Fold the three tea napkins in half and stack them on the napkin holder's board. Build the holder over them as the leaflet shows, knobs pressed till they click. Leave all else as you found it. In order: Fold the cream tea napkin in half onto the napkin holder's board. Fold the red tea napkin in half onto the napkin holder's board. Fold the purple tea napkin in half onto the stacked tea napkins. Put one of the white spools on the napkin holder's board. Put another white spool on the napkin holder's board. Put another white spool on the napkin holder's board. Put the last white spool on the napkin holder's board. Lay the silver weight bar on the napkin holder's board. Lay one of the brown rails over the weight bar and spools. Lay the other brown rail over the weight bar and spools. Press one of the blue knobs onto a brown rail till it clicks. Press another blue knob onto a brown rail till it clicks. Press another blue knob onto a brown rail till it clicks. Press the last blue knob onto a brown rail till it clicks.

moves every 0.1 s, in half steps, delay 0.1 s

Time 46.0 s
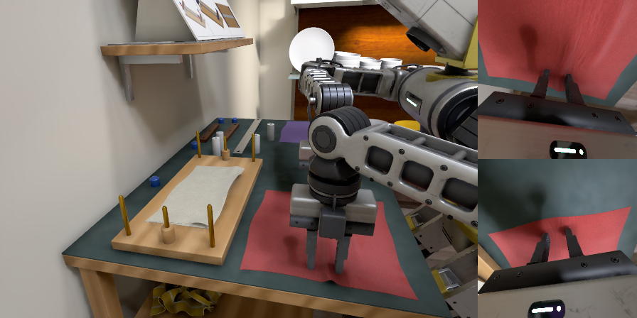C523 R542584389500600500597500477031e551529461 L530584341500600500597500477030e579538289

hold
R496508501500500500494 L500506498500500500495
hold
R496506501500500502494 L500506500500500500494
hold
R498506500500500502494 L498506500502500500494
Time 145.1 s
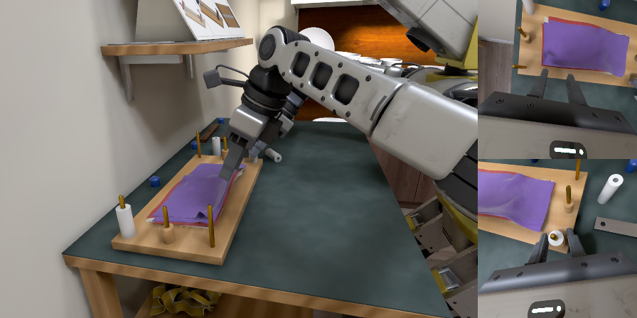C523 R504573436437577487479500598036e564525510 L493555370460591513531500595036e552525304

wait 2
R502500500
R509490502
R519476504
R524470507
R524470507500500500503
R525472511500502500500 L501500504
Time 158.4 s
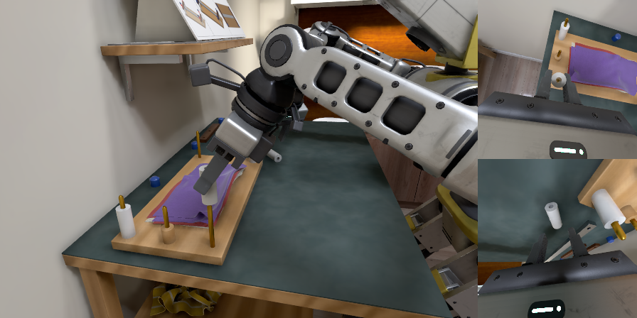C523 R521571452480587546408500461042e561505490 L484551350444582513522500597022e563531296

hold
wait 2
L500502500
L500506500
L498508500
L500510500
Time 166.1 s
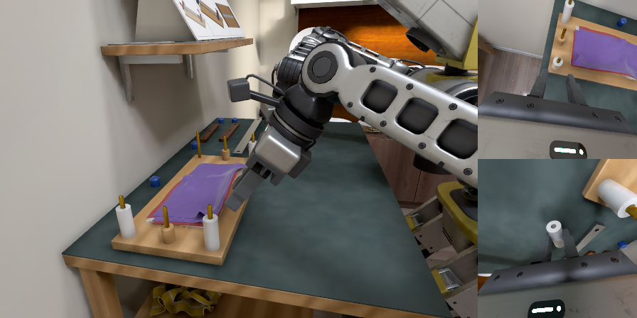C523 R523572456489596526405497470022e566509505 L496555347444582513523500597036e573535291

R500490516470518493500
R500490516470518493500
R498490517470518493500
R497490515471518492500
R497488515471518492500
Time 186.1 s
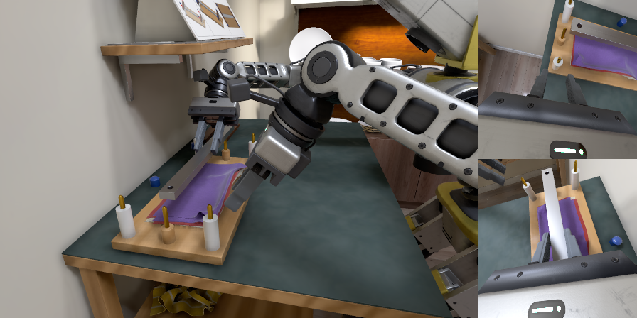C523 R478558400482565426403500524028e551530476 L496555347444582513523500597036e574535291

R496500474
R494502477
R496500484
hold
hold
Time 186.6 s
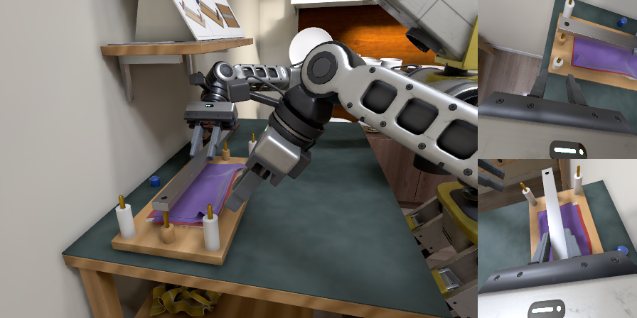C523 R477559396482565426403500524028e550531470 L496555347444582513523500597036e574535291

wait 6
R498496500
hold
hold
R502498500
R502500500
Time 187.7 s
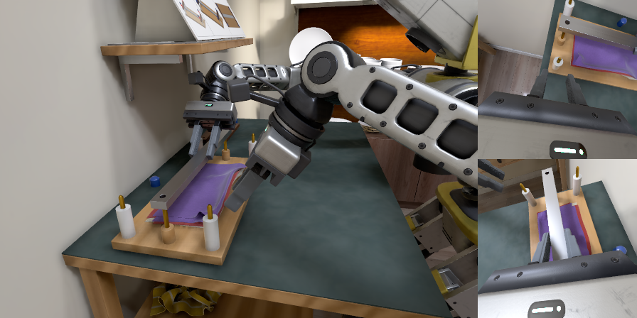C523 R477558396482565426403500524028e550531470 L496555347444582513523500597036e574535291

R502502500
R500506500
R500506502
R500508502
R500508502
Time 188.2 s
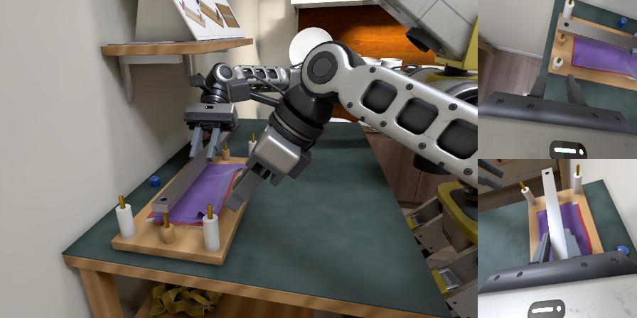C523 R477560396482565426403500524028e550532471 L496555347444582513523500597036e574535291

R500510500
R502510500
R502508500
R502510500
R502510500
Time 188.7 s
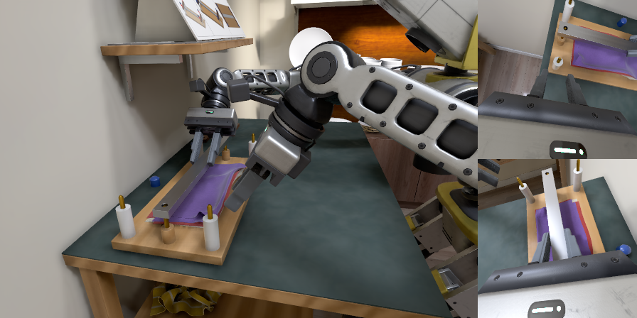C523 R477563396482565426403500524028e550533471 L496555347444582513523500597036e574535291

R502510500
R502508500
R502510500
R502510500
R502510500
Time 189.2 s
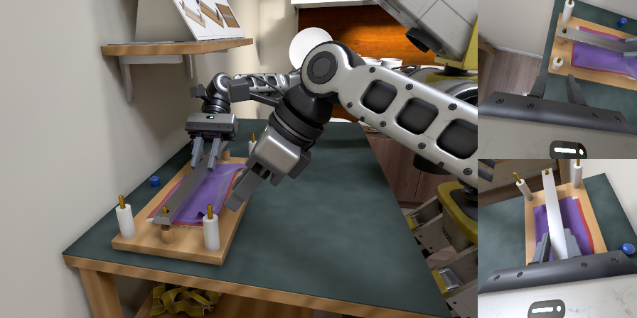C523 R477566396482565426403500524028e550535472 L496555347444582513523500597036e574535291

R502510500e498496499
R502510500e498498500
R502508500
R502510500
R502510500
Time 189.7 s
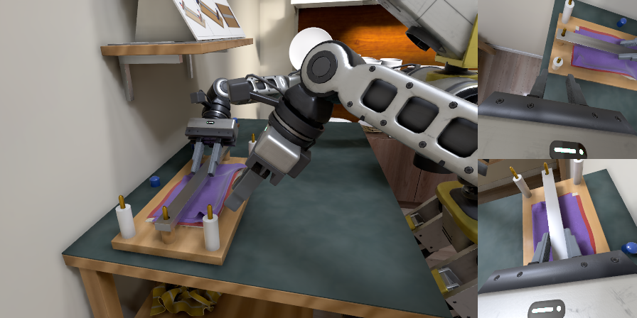C523 R477569396482565426403500524028e550536472 L496555347444582513523500597036e574534291

R502506500
hold
R500498500 L500500500
hold
hold
hold
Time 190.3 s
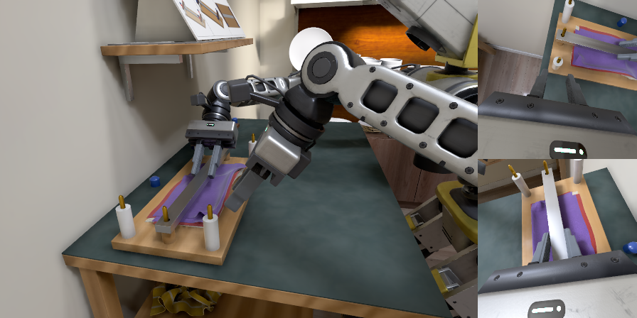C523 R477570395482564426403500524028e550536472 L496555347444582513523500597036e574534291

hold
hold
R502500501502500500510
R502500501502498500508
hold
R500502500500500500500
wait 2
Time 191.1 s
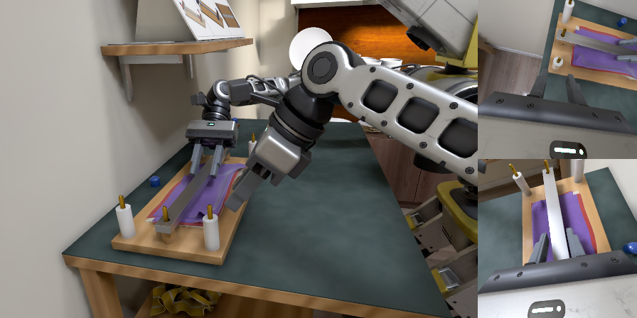C523 R477570396482565426403500523036e550536472 L496555347444582513523500597036e574534291

R500496502
R501486504
R505478505500500500503
R513476503
R521480503
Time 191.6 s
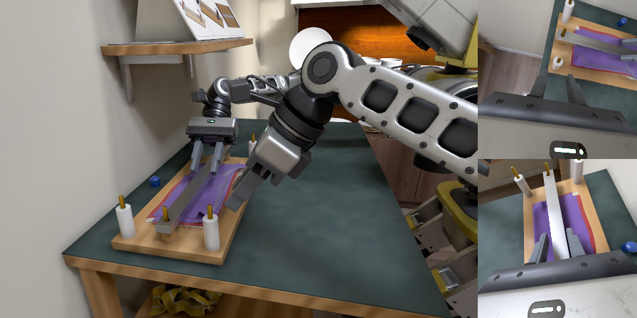C523 R478567396482565426403500523039e550534474 L496555347444582513523500597036e574534291

R533486502502498500500
R543490500504496499500
R551492498
R555496499502496500500
R556494503502494500500e512480542 L500500502
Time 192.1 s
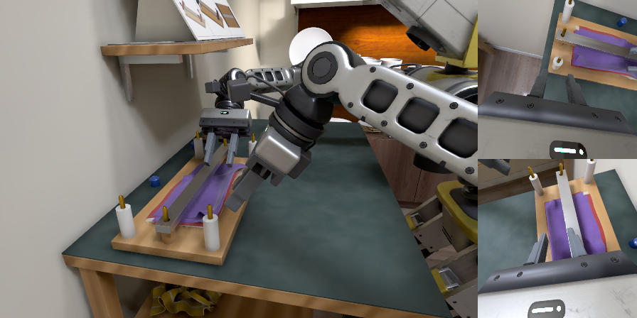C523 R489563396484566427402500522039e552531486 L496555347444582513523500597036e574534291

R555494507508492498503
R553494516520488499500 L503498503500502500500
R547494526529484499500 L503496505
R543492535531482499500 L504496507500502500500
R544492537533480498500 L502498508500504500500
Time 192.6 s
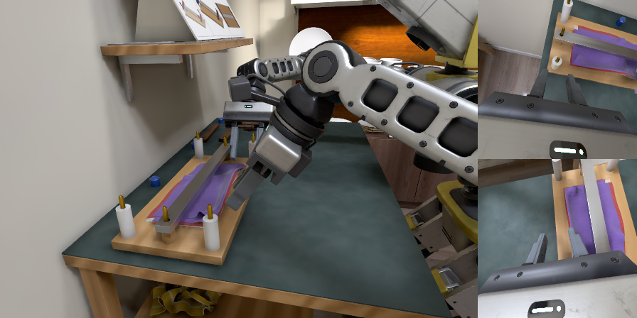C523 R503562401491577437401498511042e555521490 L496555348444582514524500597036e573534291

R544490537533480498500 L502498508500504500500
R542490537533482498500 L504498507500504500500
R541490542533482498500 L504498509
R539490542531480499503e513460495 L505496511500502500500
R537492543531480499500 L505496513500504500500
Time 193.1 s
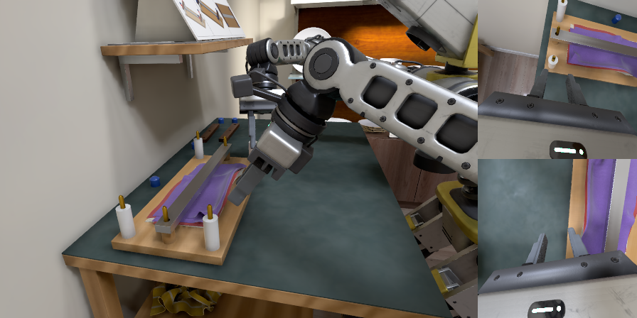C523 R514559411501592462400498493042e558511490 L497554350445582516527500596036e573534291

R533492544527478500500 L507498519500506500503
R529494546517472504500 L506498527500508500500
R526496549510466506500 L508498533500508502504
R523500552507464504500 L511496537500508502500
R522500550507464504500 L511496537500510502500
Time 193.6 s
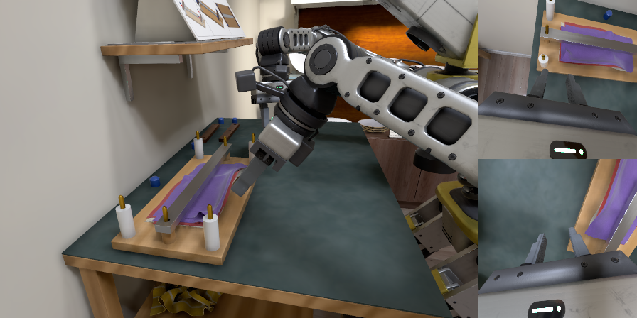C523 R522557424505598479405498468045e561508495 L499554357445581519533500595036e570533293

R521500553507464504500 L509496539500510502500
R521500553507464504503 L510498541502510501500
R521500553507464504500e519498537 L512498540502510500500
R518500551507466504500e523496538 L511498538500510500500
R519500553507466504500 L511496538500510502503
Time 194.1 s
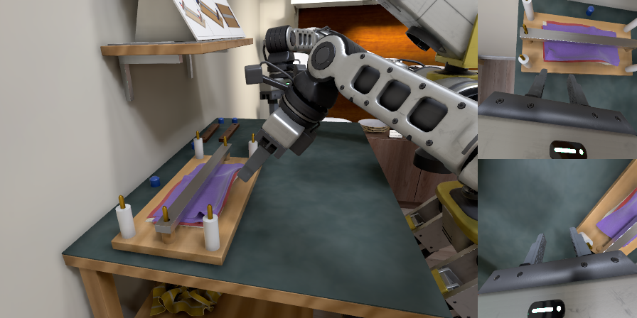C523 R528557438506599487422497438048e566508505 L502553368446581525541499591040e565531295

R521500553507464504500 L509496539500510502500
R521500553508464506500 L510496541500510502500
R518500551508464506500 L512496540500510502500
R518500551507464504500 L512498540502510501500
R518500551507466504503 L512498540502510501500
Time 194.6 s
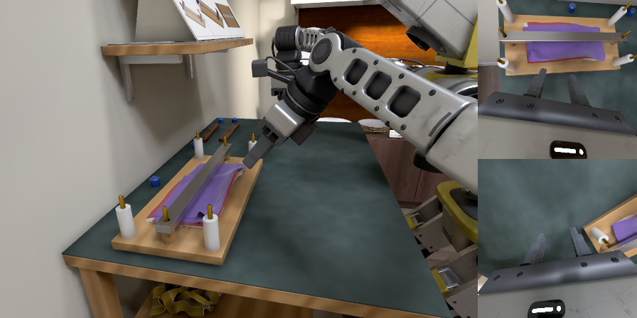C523 R533558452503600496447498416048e572510515 L505552378447580530550500587043e559529298

R518500551507466504500 L510498543500508502500e477482518
R516500552505464505500 L511496545500510502503e474482522
R514500550502464501500 L512496549502510501500
R513500548502464500500 L512498553502512501500
R513502546502464500500e532508530 L511496557502512501500
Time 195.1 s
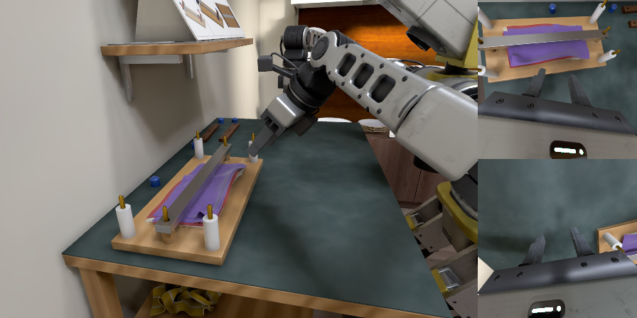C523 R538558466500600500477500403051e580513524 L508551391449578536557500582046e552526304

R511502545500464500500 L512496561502512501500
R511500545500464500500 L510496561503510503500
R511500545500464500503 L510498561503512503500
R511500547500464500500 L512498561502512501500
R509502547502462500500 L512496561502512501503
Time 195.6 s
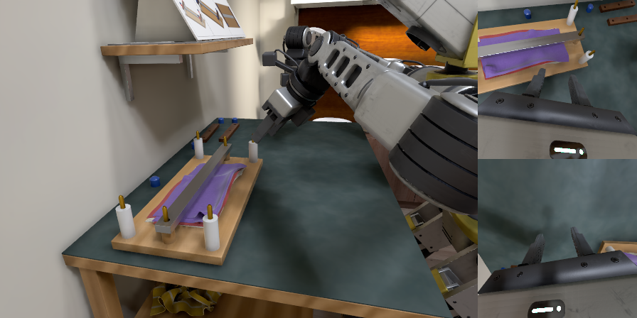C523 R541558478500600500511500401054e589517531 L511550407452577543566499575046e543523314

R511502545501462498500 L512496561503512503500e473484541
R511500545500464498500 L512496559503512503500
R511500547500464500500 L512496559503510503500
R511502547500464500500 L512496561502510501500
R511502545500464500500 L512496561502512501500
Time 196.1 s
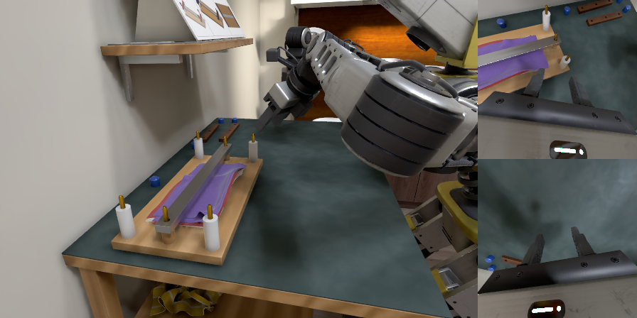C523 R544558490500600500544500410054e597521537 L515549423455574549573500568049e535520326

R509500545500464500500 L512496561502512501503
R509500545502462500500 L510498561503512503500
R509502545502462500503 L508500562503512503500
R509502545500464500500e529504510 L506502560502512501500e484494547
R507500546502464500500 L500504560502512501500e486498544
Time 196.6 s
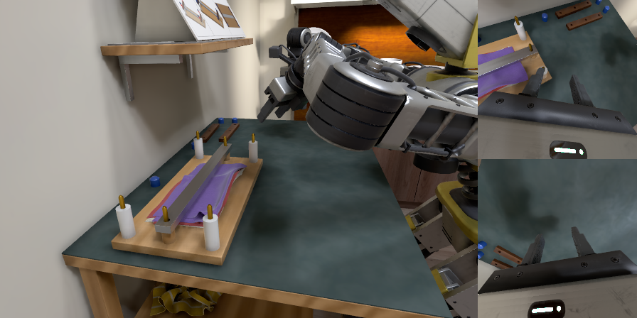C523 R546559502500600501572500430057e605524540 L517549440459573555580500559052e530518340

R505500546507464496500 L491508560505512503500e486508546
R500500545511466495500 L483516559505510503503e487512540
R498500546513466495500 L477520561507510504500
R498500546514466497500 L474522562507512503503
R497500546513466495500 L472522562505512503500
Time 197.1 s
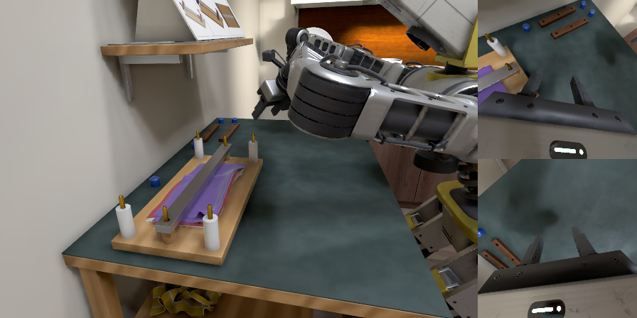C523 R547558515502600509590502457057e608525541 L514552456464569562586500551056e526522351

R497498546513466495503 L471522560505510503500
R497498546513466495500 L473522560507510504500
R496498544514466497500 L471520560507512504503
R496500542514466497500 L471520560505512503500
R495500540512466497500 L472520556505510503500
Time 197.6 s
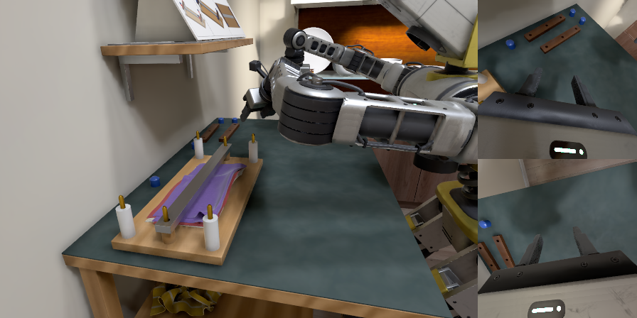C523 R546558527501598521599502487060e610526541 L506558473469565569591500541059e525529364

R496498534512470497500 L473520552505508503500
R496498526510476500500 L472520546504506501500
R496498517508480500500 L471518542504504501500
R495496515509484502500 L470518538502504501503
R496496511509484502500 L469518536
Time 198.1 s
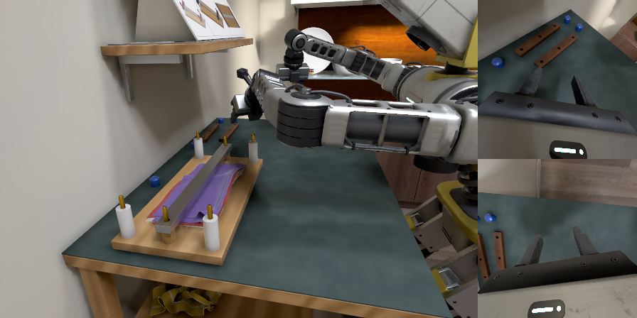C523 R545558535496595530599500512060e612527542 L498564486473562573594500535059e526534375

R496496511509484502500 L469518536502502501500
R496498511509484502500 L469516536502504501500
R495498512509484502500 L469516536
R496498509509482502500 L469518536502502500500
R496496509508482500500 L471518536502504501500
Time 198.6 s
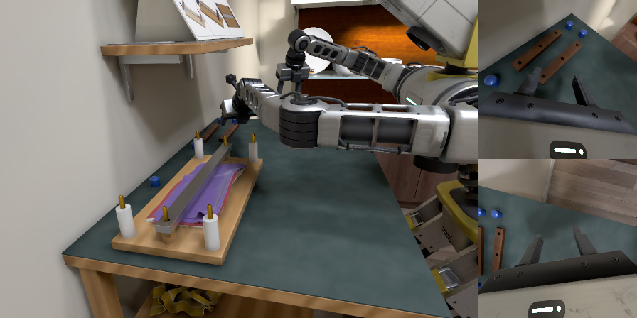C523 R544557538490593536596500526060e614527542 L490568496475561575595500532062e529539388

R496496511508484500500 L469518534502504501500
R496498509507486503500 L474514529
L487508515
hold
L498500500
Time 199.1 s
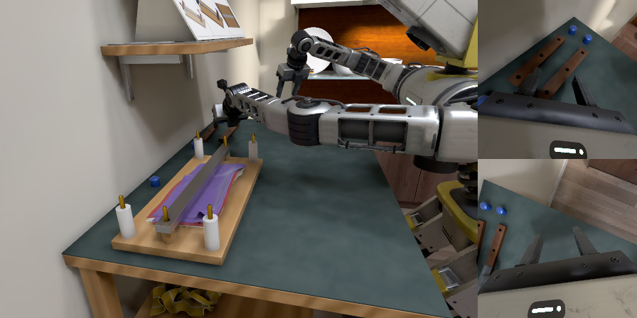C523 R543556540484590540593500537060e616528543 L485572502476560576595500530062e534542398

R500500500
hold
hold
Le498482499
Le497470497
